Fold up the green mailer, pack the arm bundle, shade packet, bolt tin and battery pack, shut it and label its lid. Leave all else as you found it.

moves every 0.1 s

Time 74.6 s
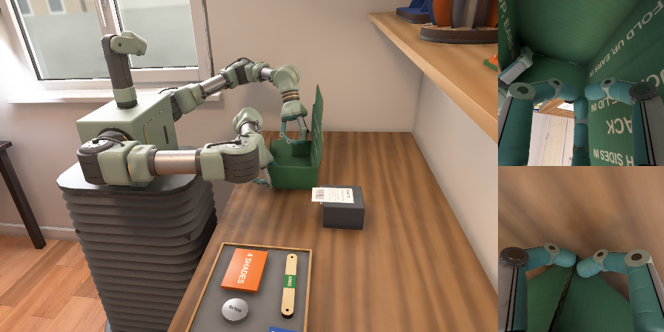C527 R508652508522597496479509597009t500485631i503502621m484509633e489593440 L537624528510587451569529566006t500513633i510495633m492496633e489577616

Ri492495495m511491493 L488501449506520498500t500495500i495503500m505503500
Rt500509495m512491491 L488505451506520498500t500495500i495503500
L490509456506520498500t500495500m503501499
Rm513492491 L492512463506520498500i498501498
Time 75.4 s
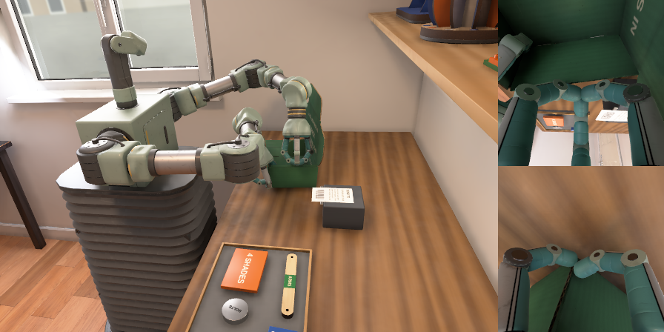C527 R508652508522597496479509597006t500487632i501500621m484508634e489593440 L533632505495592462591520535000t500508633i506497634m494497634e503574590

Ri494498496 L498511497
L499510499
L499511500i496503497m505503496
Rt500508493i493498495m514492490 L500511500m505503496
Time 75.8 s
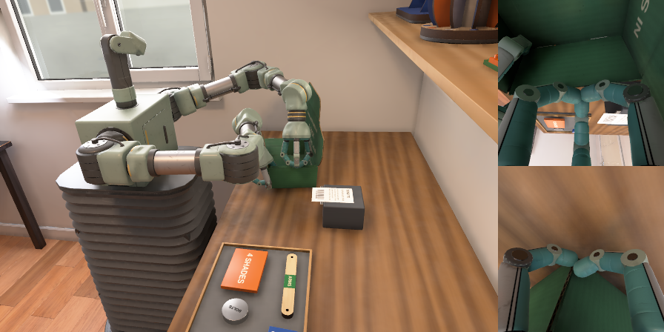C527 R508653508522597496479509597006t500487632i502499621m484508634e489593440 L532634504494592462592520535000t500508633i504495632m493497634e503575589

Rt500510492i491498493m517490487 Li498504498
Rt499512490i489497491m519489485 L500510500t500495497i495506496m509504494
Rm520489484 Lt500489492i487511488m517509485
Ri489496490 Lt500483486i480515479m524513476
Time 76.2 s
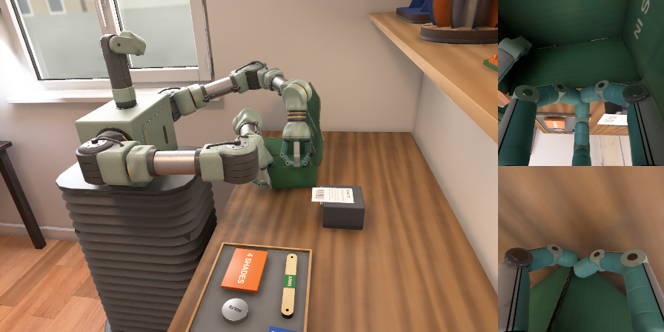C527 R508653508522597496479509597005t500487632i502500621m485507634e489594440 L532634504494593462592520535000t500507632i504495631m493498633e503576589

Li479515479m524513476
Lm525512477
L500509500
Rt499512490
Rt499512490
L500511500
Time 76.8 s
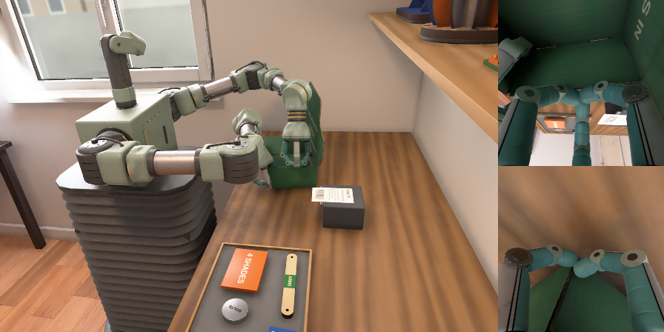C527 R508653508522597496479509597005t500487632i502500621m485507634e489594440 L532634505494593463592520535000t500506632i503495631m493498632e503576589

L500513500
L500517501
L500520501
Ri488497490m521490483 L500522502
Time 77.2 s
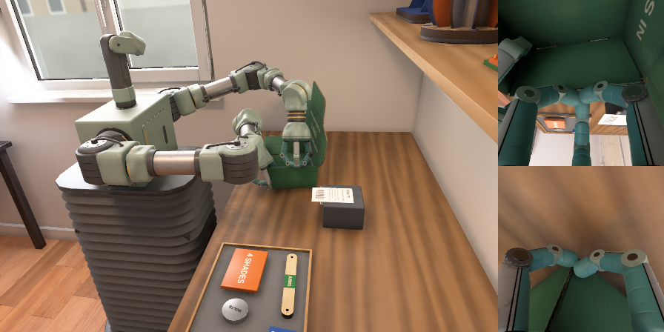C527 R508653508522597496479509597005t500488632i501500621m485507635e489594440 L532634504494592462592520535000t500505631i503494631m493498632e503576589

Rt499511490 L501524502
Rt499511490 L501526502
Rt499511490m518492485 L501526502
Rt499511490 L501527502
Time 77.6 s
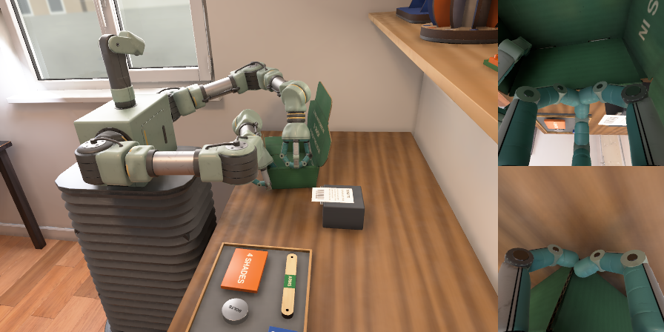C527 R507653508522597496480509598004t500488632i501500622m485507636e489594440 L532635504495592462592519534000t500505631i503494631m493497632e503576589

Rt500512489i493496497m522489477
Rm522489476
hold
Ri492496496 Lt500486488
hold
Rt500511490i494497498m520490479
Rt500509492i496498500m517491482
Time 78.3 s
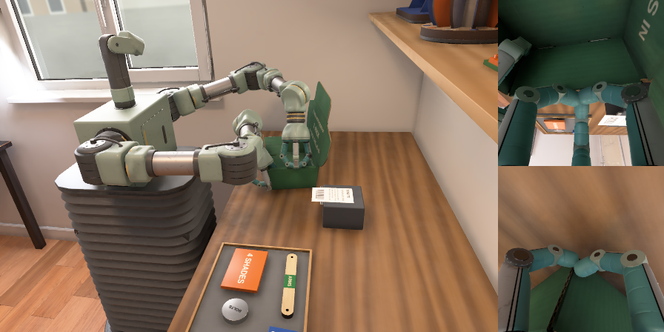C527 R507654507522598496480509598004t500488632i501500622m485508636e489594440 L532635504495592462592519534000t500504631i503494631m493497632e503577589

R500492501t500507493i498499502m515492484
Rt500506493i499500502m514493485
Rt500505494i500500503m513493486
Ri501501503m512493487
R500492501t500504495m512493487
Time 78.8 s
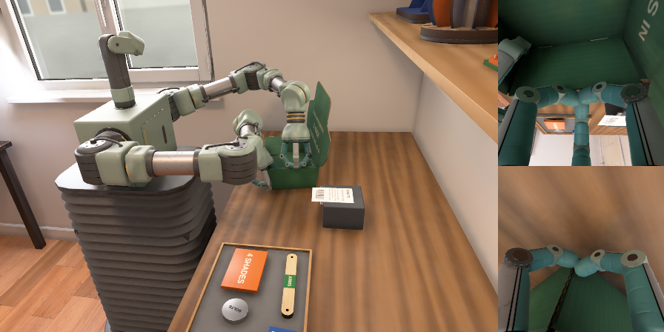C527 R507654508521598496480509597005t500488631i501501623m484509636e489594440 L532635504495592462592519535000t500504631i503494631m493497631e503577589

Rt500504496
R500491501i501501504m511494488
Rt500503497
Ri502501504
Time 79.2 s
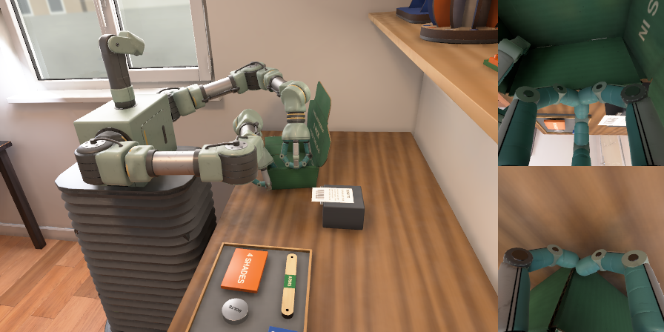C527 R507653507521598496479509597006t500488630i502502625m484510636e489594440 L532635504495592462592519534000t500504631i503494631m493497631e503576589

hold
Ri500499500m510493488
hold
Rt500502499i500499500m508494492 L501526503500499501500
R499492501500498499500t500501499i500499500m503498497 L501525503499499501500
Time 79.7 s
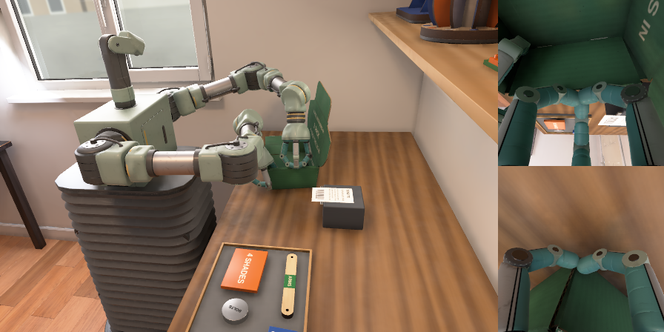C527 R508653507521598496479509597007t500488630i503502626m485511637e489594440 L532635504495592462592519534000t500504631i503494631m493497631e503576589

R499492502500495499500t500499500i501500500m499500500 L501523503498499501500
R499494501499492500500t500498500i502501500m498503501 L501520503496499501500
R500499501499489501500t500497499i503502500m497504500 L501518503495499502500
R502500500498485501500t500496499i504503500m496504499 L501516503495500502500
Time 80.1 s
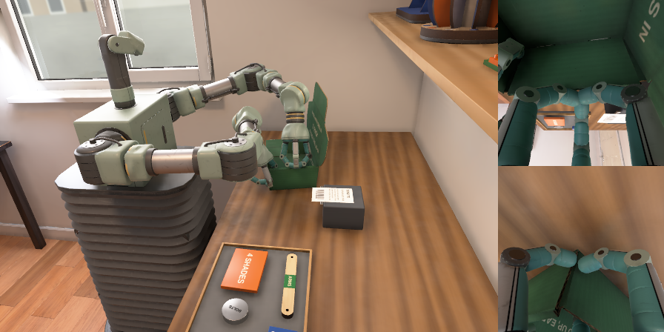C527 R507651508522598497469510595013t500485630i505503626m481511636e489592440 L532635505496590457592520534000t500504631i503494631m493497631e503578592

R504500500497481501500t500487501i515509503m492506497 L501514502494500502500
R506499498496479501500t500481502i518510505m489507496 L501513501494500502500
R507499497496478502500t500487502i516509505m493503498 L501511501495499502500
R509500497497478502500t500495501i510505503m497501499 L501511501497499501500
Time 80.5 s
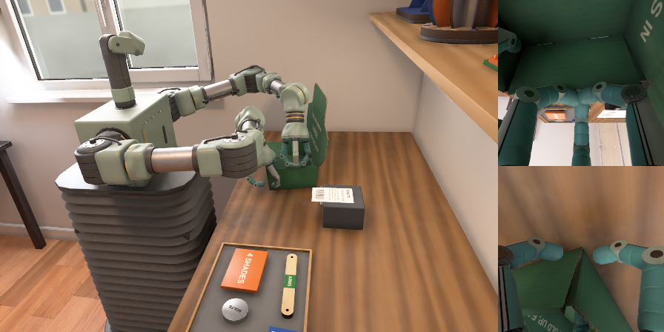C527 R510651508521598498445513583044t500468632i522513631m473516633e489590440 L532635506496587451592523533000t500504631i503494631m493497632e502581596

R510501497497478502500i505503502m501499500 L501510500497500501500
R511502497497479502500t500502500
R512502498496479502500i502501501m501499500
R511502500497480502500
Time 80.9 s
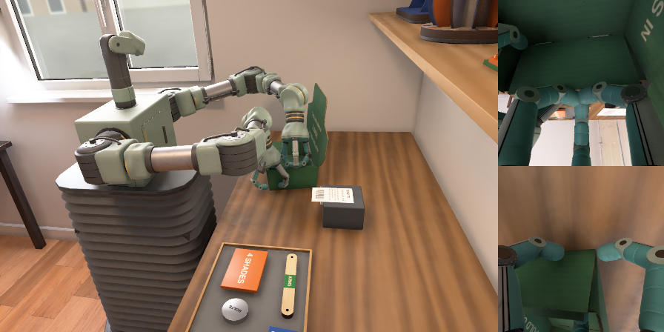C527 R514652508519598499425515565044t500470632i525515633m474515633e489588439 L532635506496586450592523532000t500504631i503494631m493497632e501582597

R510501501497481501500
R509501501498485501500
R506500501499490500500
R504500500
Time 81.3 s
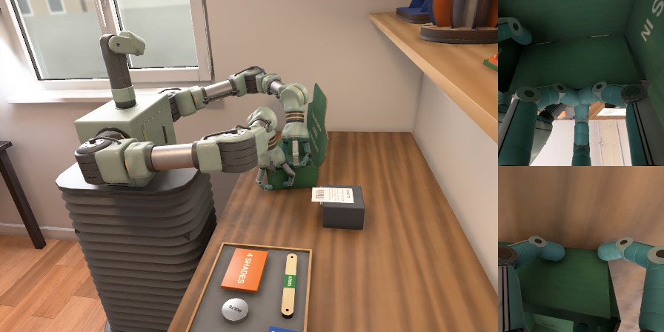C527 R517652508518598500415515550044t500470632i526515633m474515633e489587441 L532635506496586449592523532000t500504631i503494631m493497632e501582597

R501500500500498500500
R501500499
hold
hold
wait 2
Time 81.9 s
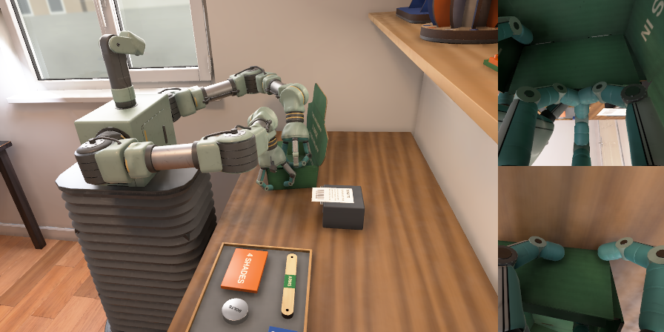C527 R517652508518598500414515549044t500470632i526515633m474515633e489587441 L532635506496586450592523532000t500504631i503494631m493497632e501582597

R500500499
R500501499
hold
R500501499
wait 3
R501501499t500506500i496497500m504498500
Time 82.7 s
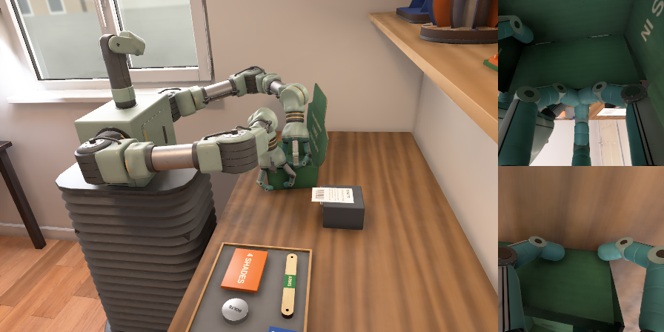C527 R517653508518598500414515549044t500470632i526515633m474515633e489587441 L532635506496586449592523532000t500504631i503494631m493497632e501582597

R501501498
R501501497i495497500m504497500
Rt500504500i495498500m504497500
R500500498i495498500m504497500
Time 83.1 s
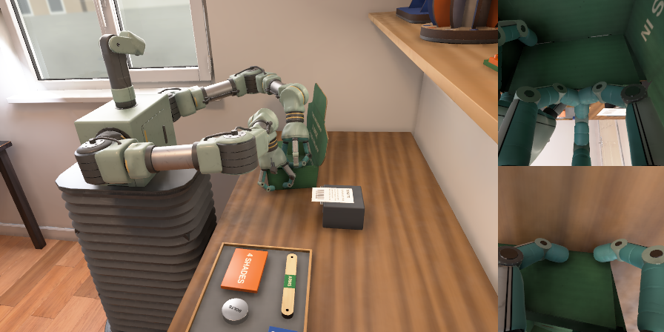C527 R517653508518598500414515549033t500476632i521512633m478512633e489588440 L532635506496586449592523532000t500504631i503494631m493497632e501582597

R500500498t500503500i495498500m504498500
R500500498t500503500i495497500m505498500
R500499498t500503500i500500499m505498500
R500499498t500503500m504498500
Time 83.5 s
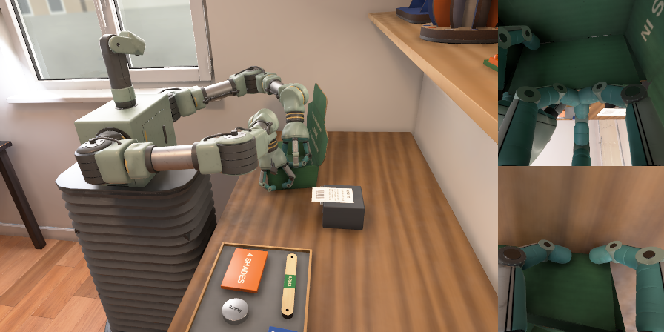C527 R517654507518598500414515549024t500479633i517510633m483510633e489588440 L532635506496586449592523532000t500504631i503494631m493497632e501582597

R500499498500501500500t500504500m504497500
Rt500504500i501501500m504497500
Rt500504500m504497500
Rt500500499m501500499
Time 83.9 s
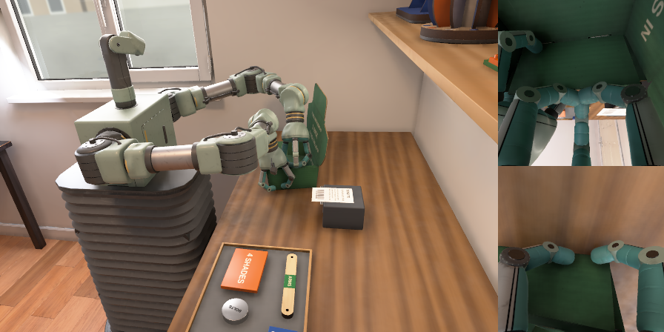C527 R517653507518598500415515550020t500483633i519511632m487507633e489588440 L532635506496586449592523532000t500504631i503494631m493497632e501582597

Rt500505496i491495495m508495493
Rt500512491i483490488m516491485
Rt500516488i479487482m521488480
R499499499t500515489i484492488
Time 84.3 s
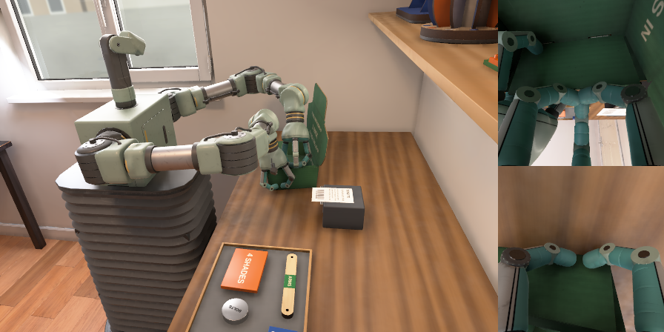C527 R518654507518598500415515550010t500485631i510502626m488508631e489588440 L532635506496586449592523532000t500504631i503494631m493497632e501582597

Rt500516489i487498494m522486480
Ri491502498m522485480 L501506499
Ri491503498 L501501499501499501500
Rm523484477 L502497500502496502500
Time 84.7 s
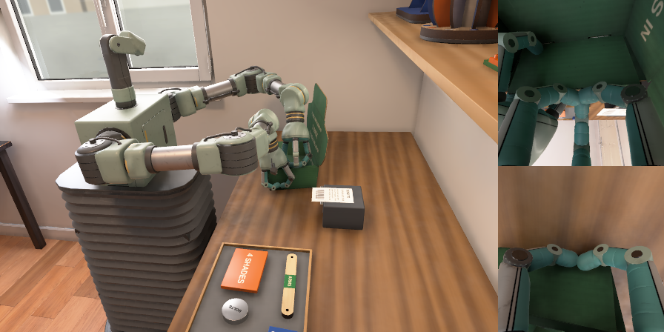C527 R518653507518598500415515551008t500487632i508500625m488508632e489588439 L532635506495586450592523532000t500505632i503494631m493497632e501582597

Ri490504497m522483478 L503493501503493502500
L504492502503491502500
L504493502503491501500t500485486i480515478
Rt500514488i490505498m521482478 L502500502503494500500
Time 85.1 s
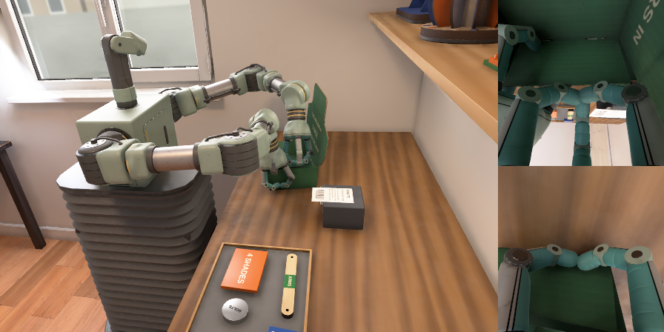C527 R518653507518598500415515551007t500488632i508500626m488508632e489587439 L534633506498588453588524542000t500506632i503495632m493498632e501579596

L500505501502497500500
Ri490506498m521481477 L499508500
Rt500514487i491507499 L499509500
L499511501t500486488i482514480m523511479
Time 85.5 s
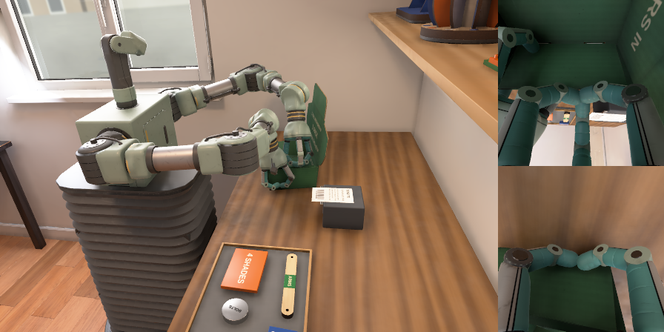C527 R518653507518598500415515550007t500488632i508500626m488508632e489587439 L535635507500589454587523544000t500506632i503495632m493498632e501580596

Ri491508499m521481476 L498514501t500490491i487511486m518508485
Ri491509500m521480476 L498517501t500491491m518507485
L498519501t500487487i482514479m523510478
Ri492510500m521480475 L498521501i483514480
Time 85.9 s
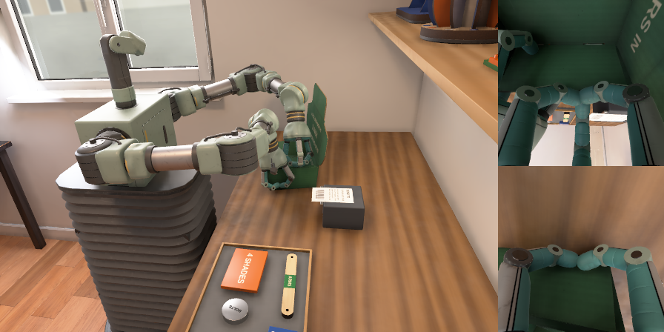C527 R518653507518598500415515550007t500488631i507500626m487508633e489588439 L535635507501588453587523544000t500506630i503495630m493498631e501580596

L498522501
Ri492511501 L498523501t500486489i482515481
L498523501m524511480
Ri492512501m521479474 L498523501
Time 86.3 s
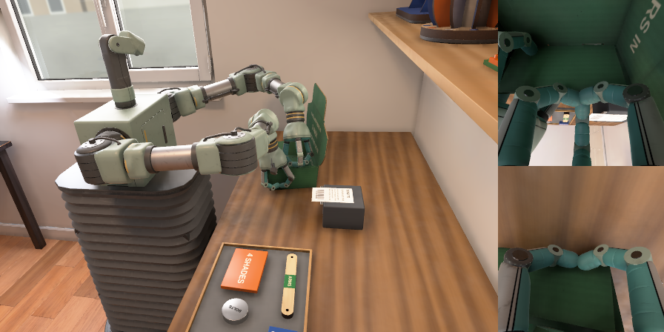C527 R517653507518598500415515550007t500488631i507500627m487508633e489588439 L535636507501588453587522544000t500506630i503495630m493498630e501581597

Li481515481
Ri493513501m521479473
L498523501t500486489m524512480
Lt500485489i480515481m525512480
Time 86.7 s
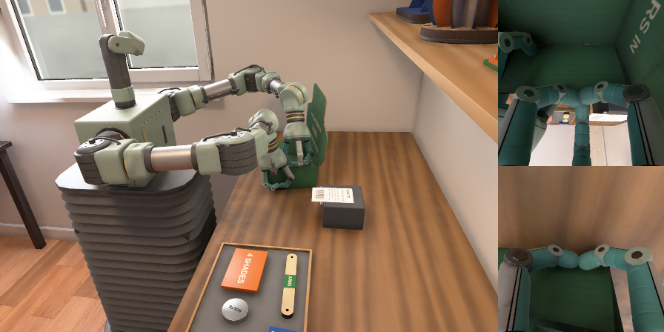C527 R517653507518598500415515550007t500488630i508501627m487507633e489588439 L535636507501588453587522544000t500506630i503495630m493498630e501581596

Rt499512490i494512501m520479475
Rt499510492i497512502m518481479
Rt499508493i498511503m516483482
Rt499507494i499510502m515484484
